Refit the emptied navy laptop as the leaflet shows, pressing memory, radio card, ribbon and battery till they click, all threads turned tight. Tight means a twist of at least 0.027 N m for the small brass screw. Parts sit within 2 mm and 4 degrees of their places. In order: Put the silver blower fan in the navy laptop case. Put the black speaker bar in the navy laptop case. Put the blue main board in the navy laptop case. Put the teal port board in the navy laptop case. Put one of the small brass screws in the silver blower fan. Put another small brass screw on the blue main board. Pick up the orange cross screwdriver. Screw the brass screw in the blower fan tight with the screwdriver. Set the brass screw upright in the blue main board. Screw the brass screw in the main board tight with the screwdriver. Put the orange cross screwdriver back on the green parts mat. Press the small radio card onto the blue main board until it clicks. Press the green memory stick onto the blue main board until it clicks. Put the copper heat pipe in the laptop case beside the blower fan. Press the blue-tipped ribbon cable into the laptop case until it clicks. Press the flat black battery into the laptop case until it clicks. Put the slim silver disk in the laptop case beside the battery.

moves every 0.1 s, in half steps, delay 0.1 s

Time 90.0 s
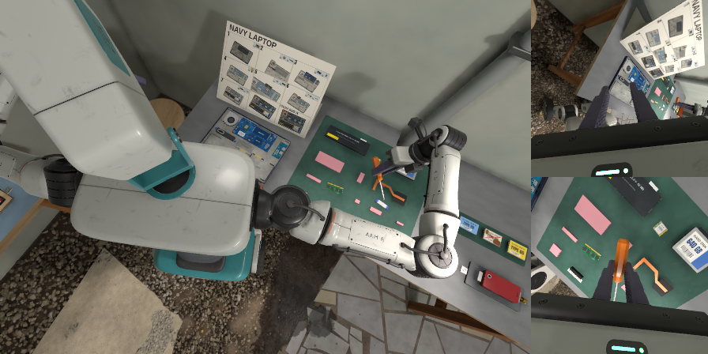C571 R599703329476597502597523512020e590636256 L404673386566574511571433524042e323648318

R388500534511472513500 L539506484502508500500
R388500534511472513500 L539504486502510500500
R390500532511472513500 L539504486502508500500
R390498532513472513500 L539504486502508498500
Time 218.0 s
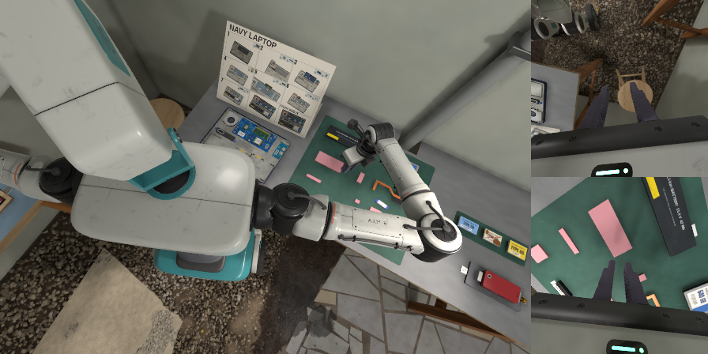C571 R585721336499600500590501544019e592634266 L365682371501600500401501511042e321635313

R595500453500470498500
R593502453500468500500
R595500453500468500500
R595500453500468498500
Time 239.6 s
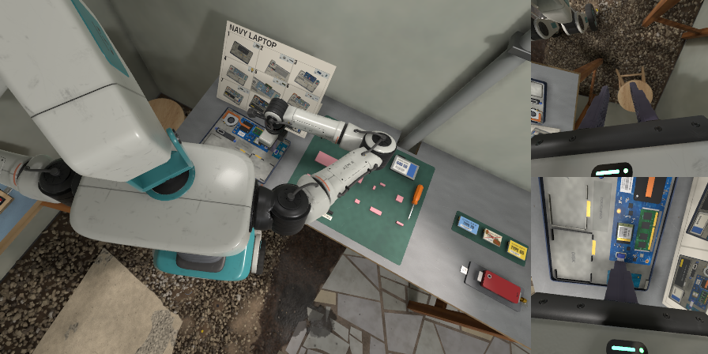C571 R512729361500600501553499585000e578652325 L364681370501600500401501511042e321635313

hold
hold
R500522500
R500510498
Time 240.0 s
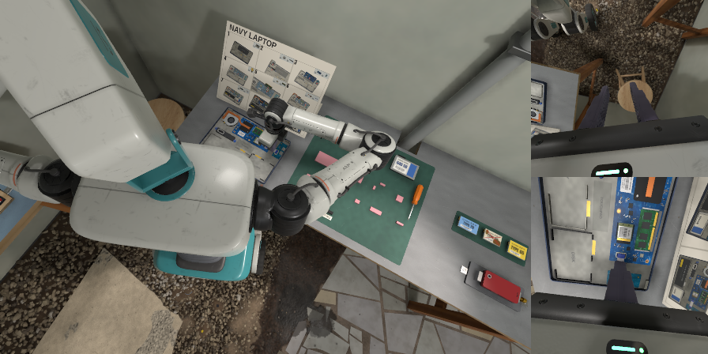C571 R512729361500600501553499585000e578652325 L364682370501600500401501511042e321635313

R500496500
R502480498
R511460487
R528452474500498500540
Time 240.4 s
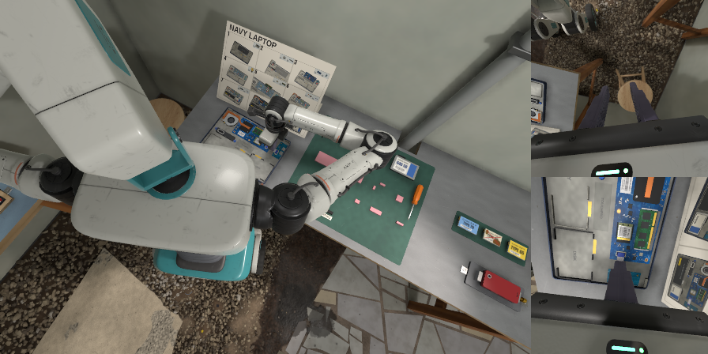C571 R513725360500600500553500585000e579650324 L364681371501600500401500511042e321635313

R561468479500498500540
R593490493500498500540
R606500508498498500540
R607500520498498500540
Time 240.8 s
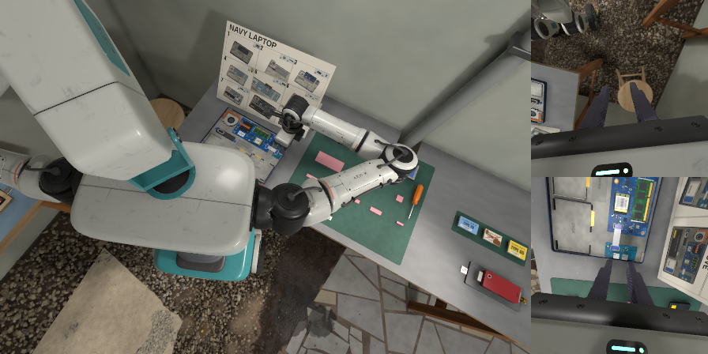C571 R528720357499600501552500586041e586646313 L365681371501600500401501511042e321635313

R607500526500498498524e519482449
R607502528e514482459
R609502528e510488467
R609500528500498500500e508492472
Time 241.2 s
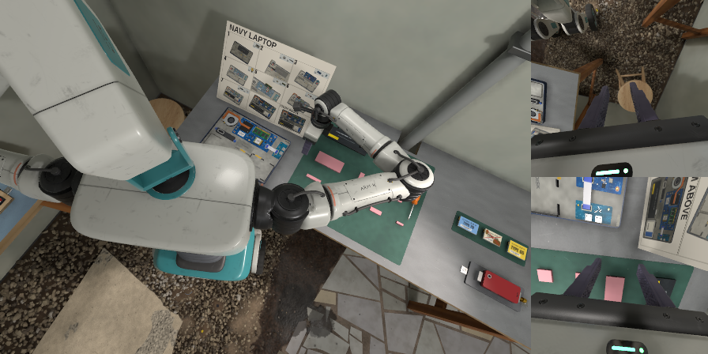C571 R552721363500600500551500586072e591642301 L365682370500600500401500511042e321635313

R607500528
R605500528
R603502526500498498500
R597504526
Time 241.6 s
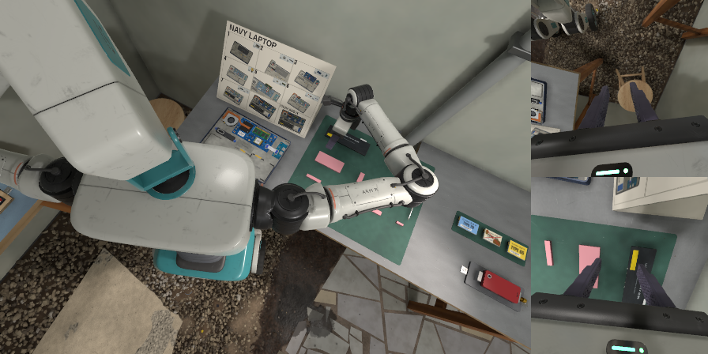C571 R575720369499600500550501587072e592641297 L365681371501600500401501511042e321635313

R575514520
R551520513500498498500
R526514507
R508504502
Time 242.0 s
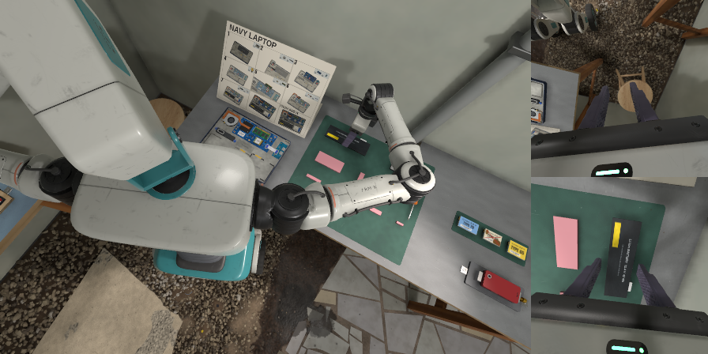C571 R590723373499600499549501587072e591642299 L365681371500600500401500511042e321635313

hold
hold
R500512500
R498522500502500500500
